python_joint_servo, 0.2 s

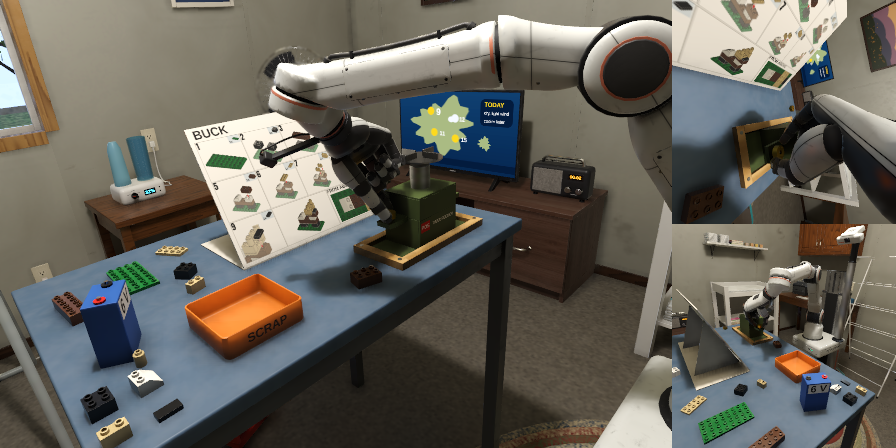R joints -26 26 71 -85 122 24, 606 91 99, -38 -30 -88, 62 -78 0, 16, tips 22 40 176, 22 94 178, 9 62 101, -14 58 92, -30 56 83. Torso joints 251. Base. Camera 57 679 398, 71 -60 -37, -67 -74 -9
arm.servo_j([-0.446, 0.452, 1.243, -1.486, 2.133, 0.426])
arm.gripper.move(0.016)
arm.move_thumb(0.022, 0.040, 0.176)
arm.move_index(0.022, 0.094, 0.178)
arm.move_middle(0.009, 0.062, 0.101)
arm.move_ring(-0.014, 0.058, 0.092)
arm.move_little(-0.030, 0.056, 0.083)
torso.move(0.251)
base.move(0.000, 0.000, 0.000)

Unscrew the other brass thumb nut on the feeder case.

arm.servo_j([-0.445, 0.467, 1.226, -1.503, 2.167, 0.399])
arm.gripper.move(0.017)
arm.move_thumb(0.022, 0.039, 0.177)
arm.move_index(0.022, 0.093, 0.178)
arm.move_middle(0.009, 0.063, 0.104)
arm.move_ring(-0.014, 0.058, 0.093)
arm.move_little(-0.030, 0.056, 0.084)
